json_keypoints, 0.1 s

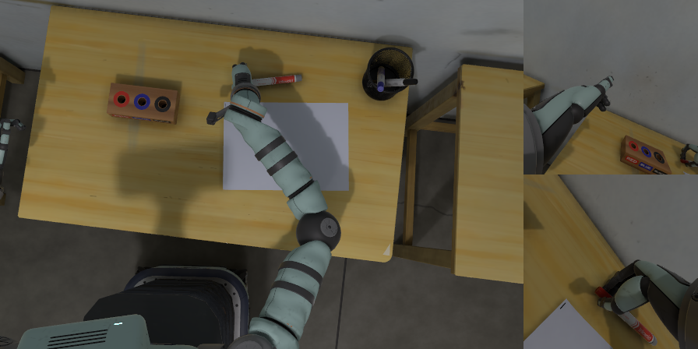R 706 -183 14, 7 -2 -100, 99 9 7, 10, tips 13 26 104, 18 47 106, 3 49 105. L 530 227 211, 47 -81 -36, -88 -47 -8, 0, tips 54 -80 67, 19 -68 88, 4 -71 93. Base. Camera 362 -246 1398, 9 1 -100, 3 -100 0
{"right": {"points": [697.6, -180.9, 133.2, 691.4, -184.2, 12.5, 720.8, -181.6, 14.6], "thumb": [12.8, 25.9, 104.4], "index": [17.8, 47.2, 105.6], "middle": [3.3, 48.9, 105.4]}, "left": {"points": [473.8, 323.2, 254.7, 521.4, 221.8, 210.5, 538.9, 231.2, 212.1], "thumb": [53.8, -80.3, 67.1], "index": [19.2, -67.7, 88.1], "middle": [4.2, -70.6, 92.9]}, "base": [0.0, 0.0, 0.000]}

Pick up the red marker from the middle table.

{"right": {"points": [697.5, -181.7, 146.9, 696.0, -184.0, 26.6, 715.9, -182.3, 27.9], "thumb": [14.8, 43.7, 97.8], "index": [17.0, 35.5, 100.7], "middle": [3.3, 43.5, 102.4]}, "left": {"points": [474.0, 322.3, 254.8, 521.6, 220.9, 210.6, 539.2, 230.4, 212.2], "index": [19.2, -67.6, 88.1], "middle": [4.2, -70.5, 92.9]}}
